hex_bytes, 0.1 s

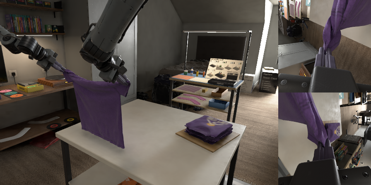R -56 189 786, 46 65 61, 39 -76 52, 4. L -421 189 1059, 46 64 61, -38 77 -52, 3. Base. Camera 577, 0 29 96, 100 -1 0

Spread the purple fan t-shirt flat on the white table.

800800800800800800FFF800800800800800800FFF6C1800801
